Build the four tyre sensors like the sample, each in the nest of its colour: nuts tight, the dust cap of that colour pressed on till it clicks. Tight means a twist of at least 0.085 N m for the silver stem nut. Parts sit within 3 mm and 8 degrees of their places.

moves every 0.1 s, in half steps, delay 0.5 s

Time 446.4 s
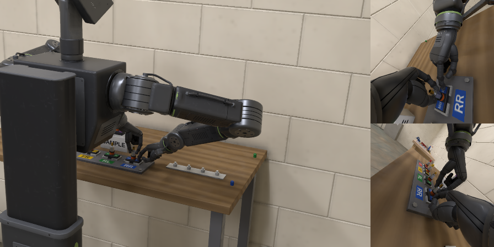C518 R476670650484597516434478571000t528565579i524592602m505534554r492532549l481531546e547600581 L460661660500600500410500456000t504469605i522452605m506462558r491465552l482466548e383582688

Lt504492498i498508498
Lt501485496i501514496
Ri500492502 Lt500484496i502515496
Lt497486496
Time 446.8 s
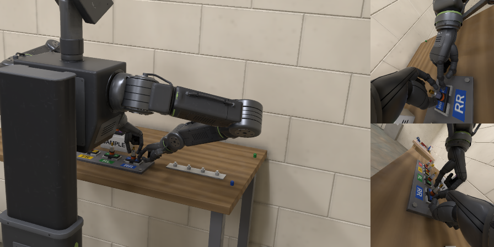C518 R476670650484597516434478571000t528565579i524592602m505534554r492532549l481531546e547600581 L460661660500600500410500456007t509474605i518446605m506462558r491465552l482466548e383582688

Li503514495
Lt498486496i503515495
Lt499485496
Ri499492503 Lt500484496i503515495
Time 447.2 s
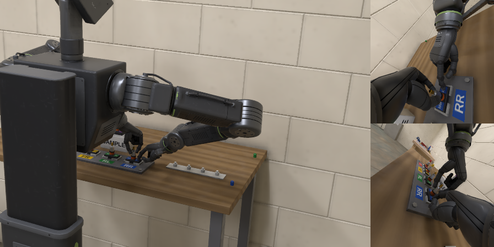C518 R476670650484597516434478571000t528565579i524592602m505534554r492532549l481531546e547600581 L460661660500600500410500456003t515472604i513449605m506462558r491465552l482466548e383582688

hold
Lt501483496
Li499515494
hold
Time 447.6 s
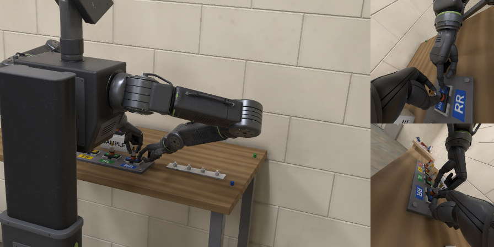C518 R476670650484597516434478571000t528565579i524592602m505534554r492532549l481531546e547600581 L460661660500600500410500456003t512471604i514450605m506462558r491465552l482466548e383582688

Lt495499499i503501499
Lt494501499i504498499
Lt495502499
Lt501504500i498496500
